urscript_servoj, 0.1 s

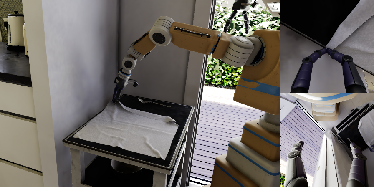R joints 156 -18 -129 53 67 103 -151, 281 45 1110, 0 0 -100, 0 100 0, 126, tips 0 -74 146, 0 74 147. L joints -63 134 21 67 -33 13 107, 510 598 727, 30 22 -93, -94 25 -25, 0, tips 0 6 146, 0 -8 147. Torso joints 346. Camera -581 973 1182, 85 -41 -34, -42 -91 5
servoj([2.7180, -0.3198, -2.2499, 0.9201, 1.1717, 1.7955, -2.6362]) # right
rq_move(0) # right
set_thumb([0.000, -0.074, 0.146]) # right
set_index([0.000, 0.074, 0.147]) # right
servoj([-1.1056, 2.3301, 0.3728, 1.1694, -0.5817, 0.2212, 1.8607]) # left
rq_move(255) # left
set_thumb([0.000, 0.006, 0.146]) # left
set_index([0.000, -0.008, 0.147]) # left
set_torso([0.346])

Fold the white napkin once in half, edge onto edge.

servoj([-1.1134, 2.3322, 0.3740, 1.1707, -0.5680, 0.2123, 1.8514]) # left
set_thumb([0.000, -0.006, 0.141]) # left
set_index([0.000, 0.011, 0.138]) # left
